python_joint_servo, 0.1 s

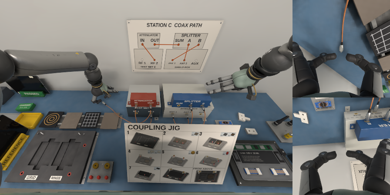R joints 133 70 -127 113 -72 0 41, 548 -408 237, 38 0 -93, 2 100 0, 22, tips 0 -20 129, 23 99 133, 0 19 131, -23 103 129. L joints 102 31 -127 80 -61 7 99, 632 285 57, 11 9 -99, -76 65 -2, 22, tips 0 20 129, 23 -103 129, 0 -19 130, -23 -102 130. Torso joints 725. Base. Head 0 49. Camera 134 -1 649, 66 0 -75, 0 -100 0
right.servo_j([2.329, 1.225, -2.213, 1.966, -1.257, -0.001, 0.721])
right.gripper.move(0.022)
right.move_thumb(0.000, -0.020, 0.129)
right.move_index(0.023, 0.099, 0.133)
right.move_middle(0.000, 0.019, 0.131)
right.move_ring(-0.023, 0.103, 0.129)
left.servo_j([1.782, 0.549, -2.215, 1.398, -1.067, 0.125, 1.721])
left.gripper.move(0.022)
left.move_thumb(0.000, 0.020, 0.129)
left.move_index(0.023, -0.103, 0.129)
left.move_middle(0.000, -0.019, 0.130)
left.move_ring(-0.023, -0.102, 0.130)
torso.move(0.725)
base.move(0.000, 0.000, 0.000)
head.move(0.001, 0.850)

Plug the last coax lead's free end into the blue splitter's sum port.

right.servo_j([2.330, 1.226, -2.213, 1.967, -1.258, -0.001, 0.722])
right.move_thumb(0.000, -0.021, 0.129)
right.move_index(0.023, 0.102, 0.129)
right.move_middle(0.000, 0.020, 0.131)
left.servo_j([1.764, 0.546, -2.222, 1.393, -1.042, 0.112, 1.738])
left.move_thumb(0.000, 0.021, 0.129)
left.move_ring(-0.023, -0.103, 0.129)
